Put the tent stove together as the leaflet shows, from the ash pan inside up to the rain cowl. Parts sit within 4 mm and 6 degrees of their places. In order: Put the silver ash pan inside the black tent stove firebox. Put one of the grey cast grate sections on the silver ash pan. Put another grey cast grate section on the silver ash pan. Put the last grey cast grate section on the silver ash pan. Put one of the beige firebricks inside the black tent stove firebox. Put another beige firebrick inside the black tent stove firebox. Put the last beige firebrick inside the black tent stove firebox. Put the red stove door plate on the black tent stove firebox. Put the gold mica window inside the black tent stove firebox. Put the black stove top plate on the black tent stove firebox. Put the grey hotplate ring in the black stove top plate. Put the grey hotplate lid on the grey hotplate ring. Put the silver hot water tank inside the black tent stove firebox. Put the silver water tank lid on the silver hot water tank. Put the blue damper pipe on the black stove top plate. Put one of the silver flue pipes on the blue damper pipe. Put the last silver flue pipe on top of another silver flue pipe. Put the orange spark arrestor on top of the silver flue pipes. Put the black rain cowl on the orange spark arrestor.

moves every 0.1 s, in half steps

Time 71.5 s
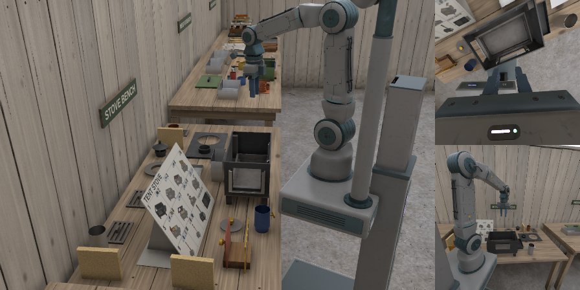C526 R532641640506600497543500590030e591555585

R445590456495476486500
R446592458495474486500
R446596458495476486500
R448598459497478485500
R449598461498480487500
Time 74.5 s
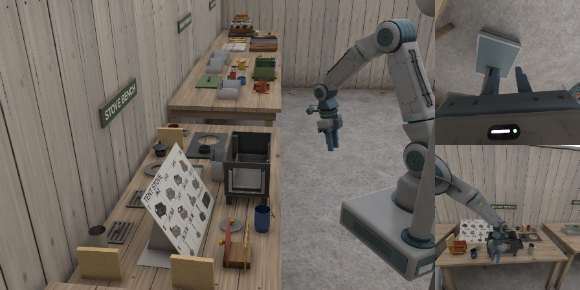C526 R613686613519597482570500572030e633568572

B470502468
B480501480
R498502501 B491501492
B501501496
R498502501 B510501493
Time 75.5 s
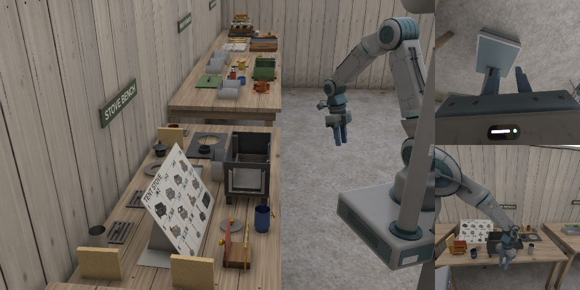C526 R621686628517597480577500563030e639568580

B553498464
B557498461
B562497459
B566497458
B569496457
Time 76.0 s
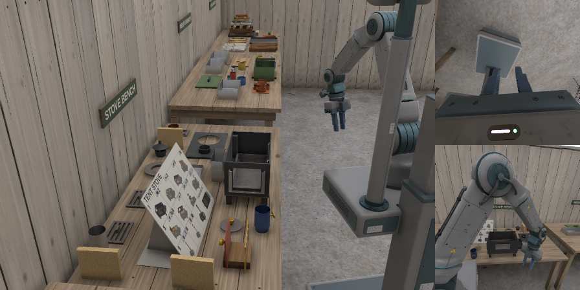C526 R629686664514597478585500552030e640568613

B571496457
B572496457
B572496459
B571496459
B570496461
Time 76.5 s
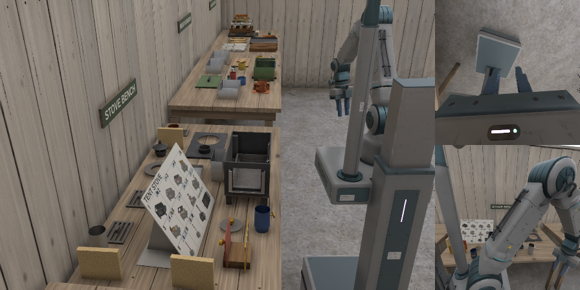C526 R646686705510596476593500538030e648568653

B568497464
B564497466
B560497468
B555497469
B549498474
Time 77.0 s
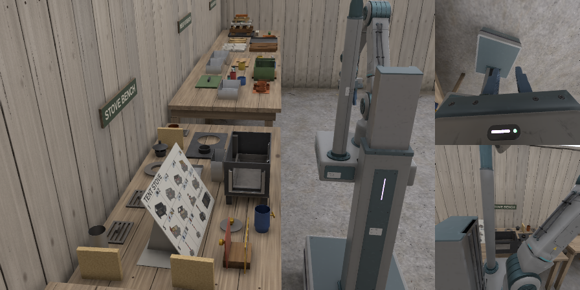C526 R663686738507596475597500525030e659568686

B543498478
B536499482
B529499485
B521499489
B514499493
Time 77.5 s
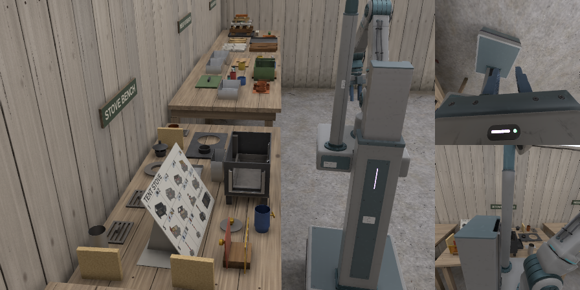C526 R673686753505596474598500519030e667568704

hold
B502499502
B502499507
B506499513
B509499521
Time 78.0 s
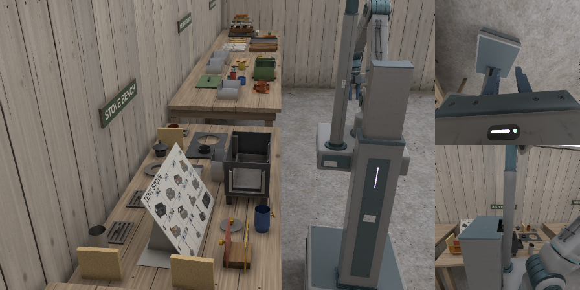C526 R671686755506597475598500522030e666568707

R498500501 B512499530
B514500538
R498500501 B516500545
B518500551
B520500557
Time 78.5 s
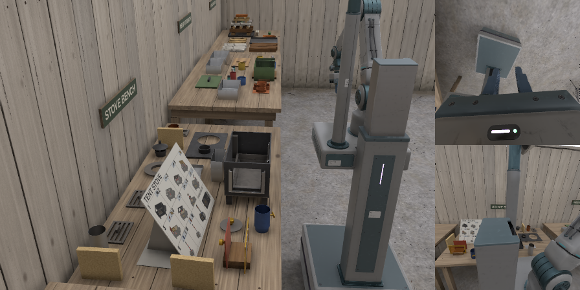C526 R656686764509597476594500535030e659568715

R498500500 B522501564
R498500500500498500500 B524501571
B526502575
B528502579
B529502584
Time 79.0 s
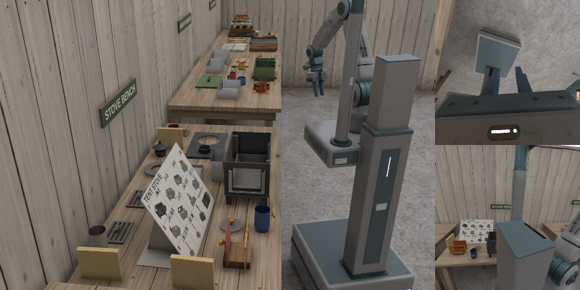C526 R628686774515597479582500557030e644568727

B530503587
B532503590
R498500500 B533504590
B533504590
B533504591
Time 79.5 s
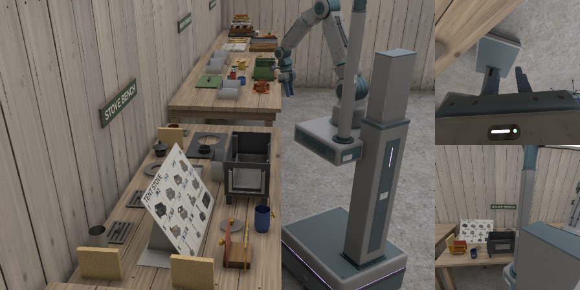C526 R590686776521597484560500580030e620568735

B534504590
B534504589
B534504588
B533504586
B533504584
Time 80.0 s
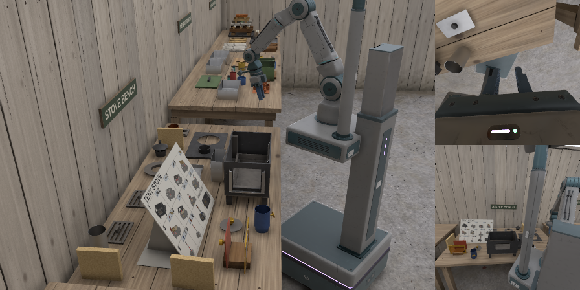C526 R551686765525596492531500595030e593568736

B532504580
B531504577
B530504573
B529503570
R501500502 B527503565
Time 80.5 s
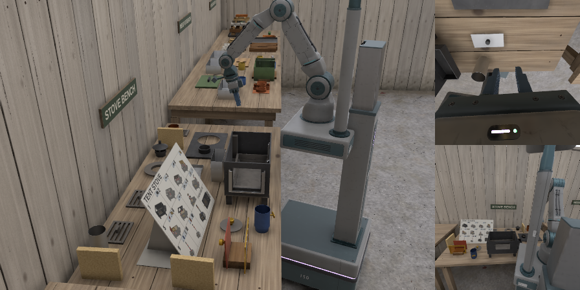C526 R521686746526596500503500600030e569568730

B525503562
B523503558
B521503553
B519502548
B517502542
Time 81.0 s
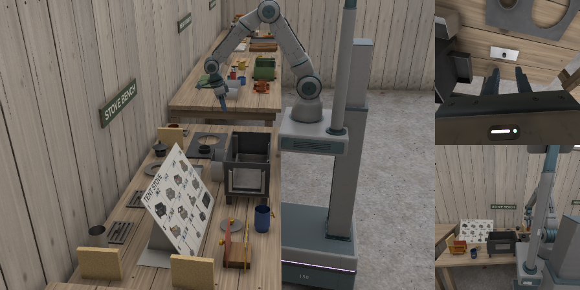C526 R504686727526596505482500598030e553568721

B515502537
B513502532
B510502525
R501500502 B507502519
B505502513
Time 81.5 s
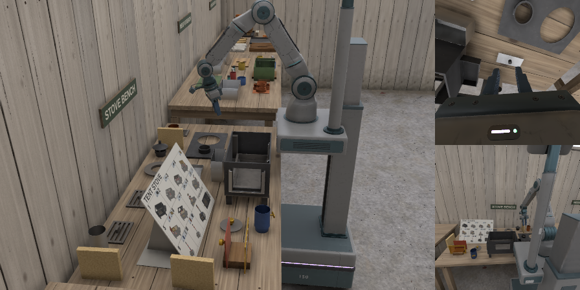C526 R497686717525597508472500596030e546568715

B503502508
hold
hold
hold
hold
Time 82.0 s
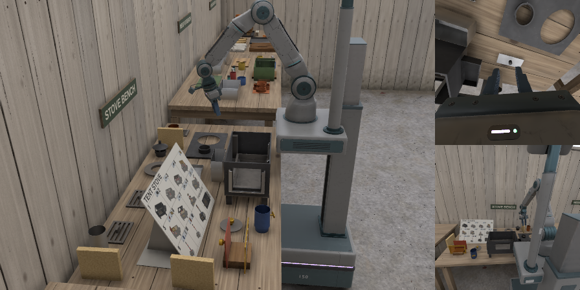C526 R496686716525597508471500596030e545568715

R493488489500496500500 B500500500
R486478476500492500500
R476494456500482500500
R464520441500472500500
R455542428500462500500
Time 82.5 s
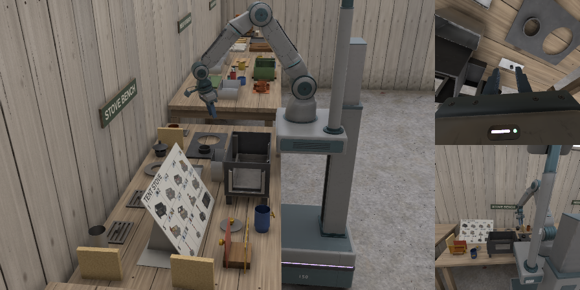C526 R490686706523596512456500590030e542570712

R454554424500454500500
R454560426500452500500
R455562428500450500500
R455562430500450500500
R458564432500450502500
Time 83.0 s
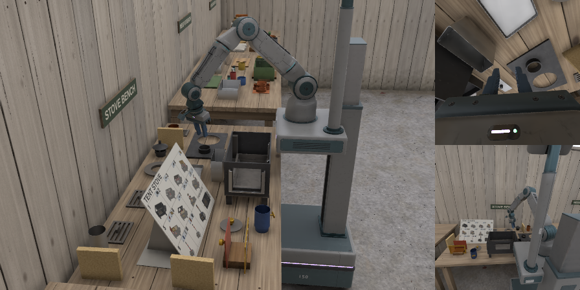C526 R477703687517596521421500561030e526584701

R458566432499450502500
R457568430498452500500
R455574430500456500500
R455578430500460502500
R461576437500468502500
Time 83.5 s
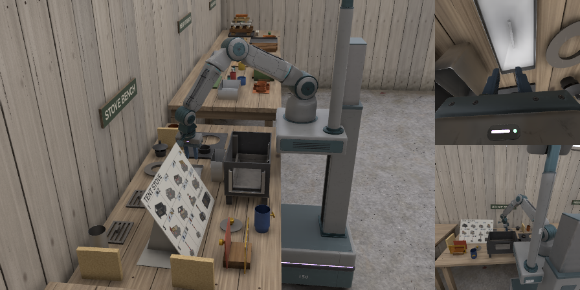C526 R465722668507596526403500524030e515602689

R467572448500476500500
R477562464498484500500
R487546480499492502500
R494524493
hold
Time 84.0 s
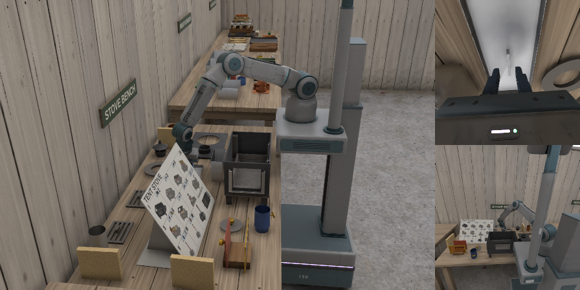C526 R461735661504596526401500514030e510616683

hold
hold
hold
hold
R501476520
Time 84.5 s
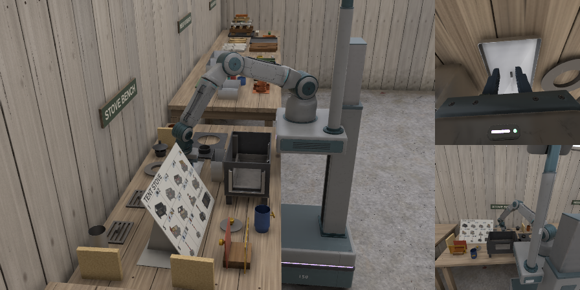C526 R461734662504596526401500514030e510616683

R502456543
R500464564
R502492569
R500522553
R500536529
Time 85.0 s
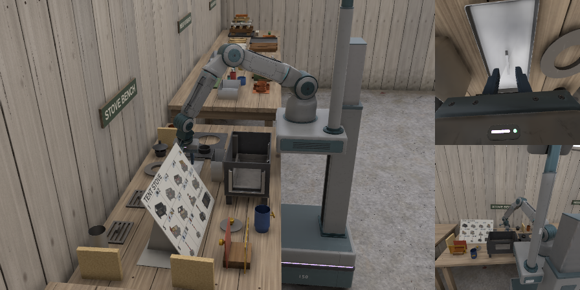C526 R461731676504597526401500514030e510609691

R500528510
hold
R500500500
hold
R500496500
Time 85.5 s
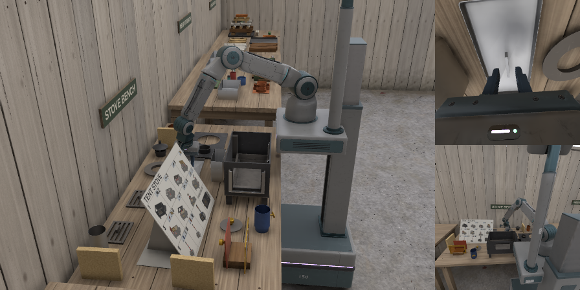C526 R461734677504596526401500514030e509611691

R500474500
R500456502
R502472508
R503502512
R501528514
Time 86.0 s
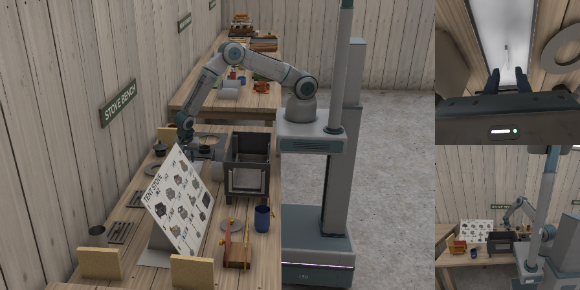C526 R462730679504596526401500514030e511608693

R501536512
R502526508
R501510504
hold
R500500500
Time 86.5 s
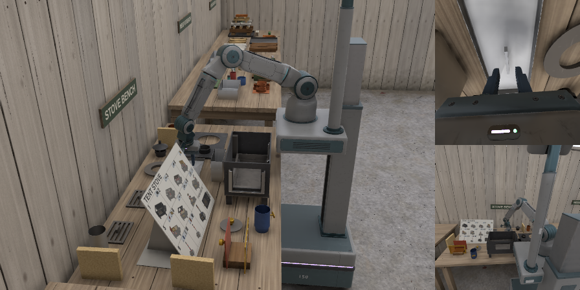C526 R462734680504596526401500514030e509611693

R500504500
R500522500
R500540500
R500542500
R500530500500500500485
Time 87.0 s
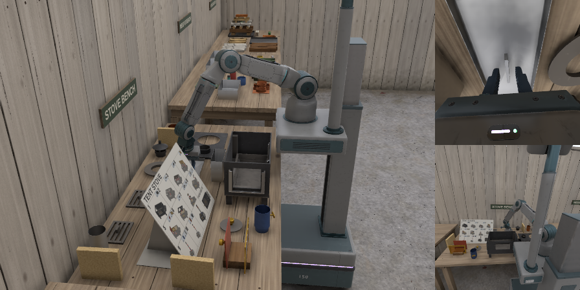C526 R462742680504596526401500514030e508616691

R500514500
hold
hold
R500500500500500500485
hold
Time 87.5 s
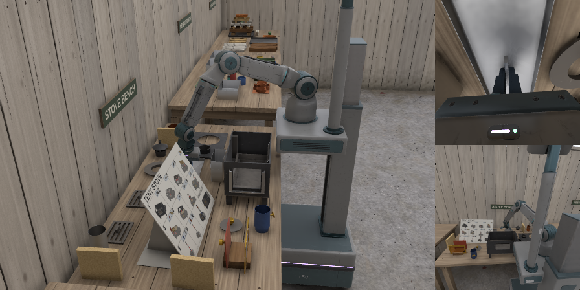C526 R462743680504596526401500514006e507617691

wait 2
R500496500
R500474500
R502444500
R507410496
R512388491
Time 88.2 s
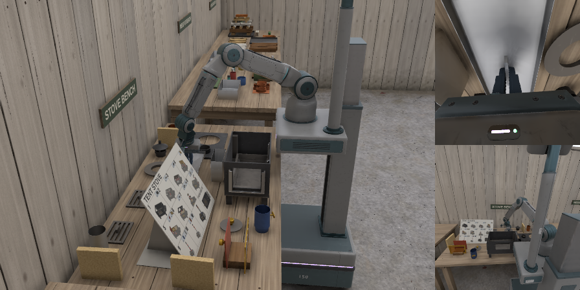C526 R463729679504597526401500514006e510609693

R523378484
R537380481
R551388474
R562394467
R573404459
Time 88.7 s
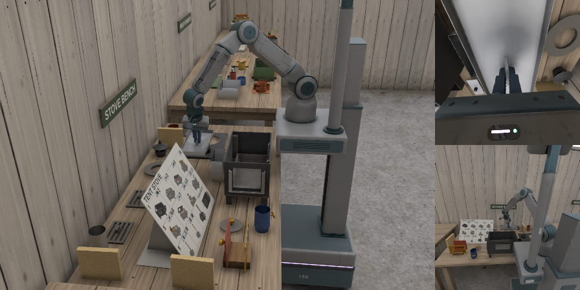C526 R475700672503597526401500514006e525586694

R582414454
R591426450
R598434446
R603442441500498498500
R605450441
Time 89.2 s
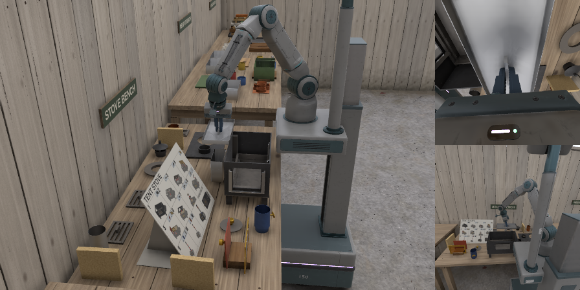C526 R500682658504597526401500513006e544571692

R607458440
R607468440
R602484444
R591504450
R569528461
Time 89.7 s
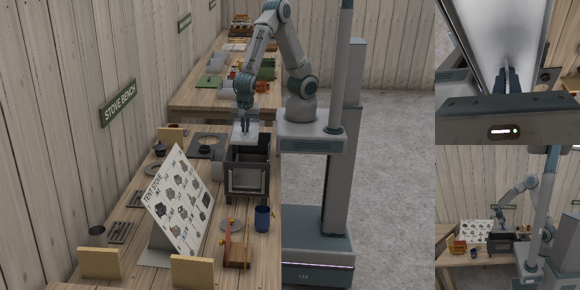C526 R526678644503596526401500513006e557565688

R549548472
R525558486
R509558496
R502558500
R500564500
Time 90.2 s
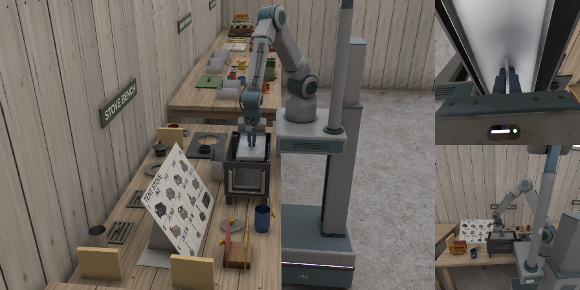C526 R531694641504596526401500513006e552571680

R500578500
R500588500
R500586500
R500578502
R500560502
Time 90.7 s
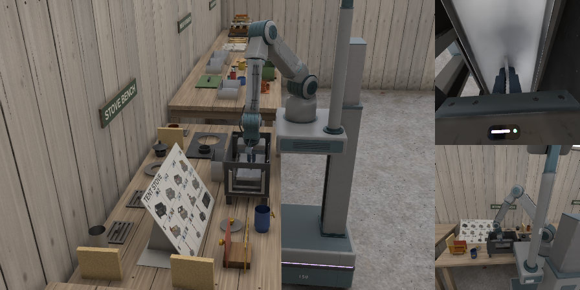C526 R531717641504596526401500513006e542583668

R500538500
R500516500
hold
hold
hold
R500498500
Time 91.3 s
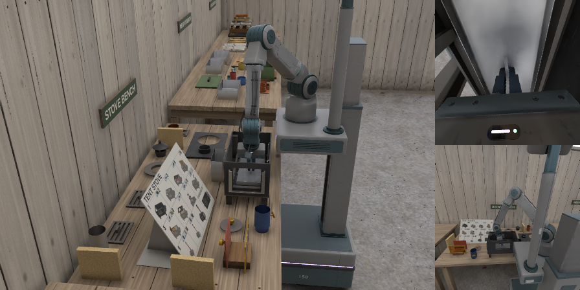C526 R531721641504596526401500513006e540586665

R500502500502500501500e494506499
R500506498e495510495
R498508499
R500508498
R500508500
